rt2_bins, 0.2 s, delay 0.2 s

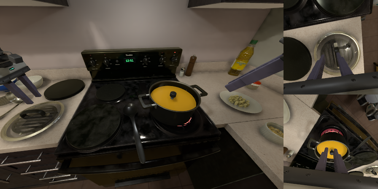R 408 -291 266, 38 29 -88, -61 80 0, 20. L 506 536 125, 0 0 -100, -100 -9 0, 42. Base. Head 0 39. Camera 156 1 433, 78 0 -63, 0 -100 0

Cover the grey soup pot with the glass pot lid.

0 128 127 128 128 128 128 215 128 127 128 128 128 128 172 128 128 130 128 128
